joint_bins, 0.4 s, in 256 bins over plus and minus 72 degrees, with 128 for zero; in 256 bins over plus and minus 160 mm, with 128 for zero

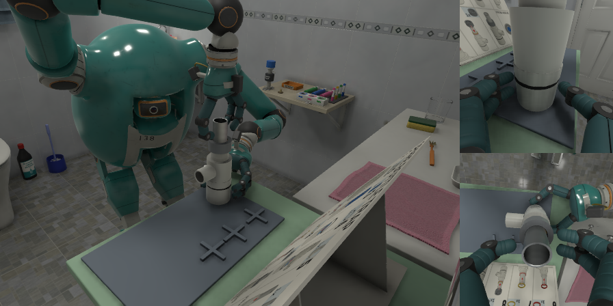R joints 152 48 -102 93 -54 80 140, 480 -18 979, -2 2 -100, -32 95 3, 51, tips 0 -34 131, 12 34 133, -12 34 133. L joints 45 48 -35 130 -148 29 -74, 474 -8 834, 53 -82 -20, -84 -54 0, 62, tips 0 40 145, 12 -39 147, -12 -40 147. Torso joints 355. Camera 966 -380 1254, -69 55 -47, 61 79 4

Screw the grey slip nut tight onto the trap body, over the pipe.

133 145 137 136 130 143 127 115 128 128 129 128 127 127 128 127 127 122 130 134 132 134 128 122 152 128 127 129 128 128 128 128 129 128 129
